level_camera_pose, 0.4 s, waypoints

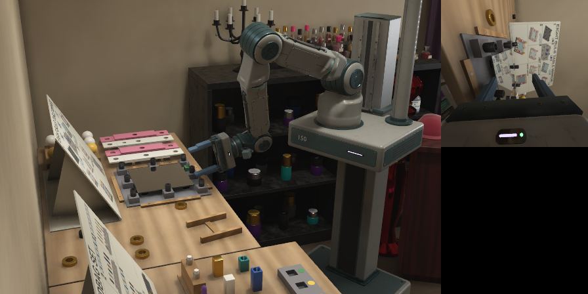R -79 685 1597, -92 22 -34, -21 -98 -7, 76. Base. Camera 760, 0 37 93, 100 0 0
R480671649408522466479402493076 B500500500

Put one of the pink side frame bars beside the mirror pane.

R481669650408522466480402493076
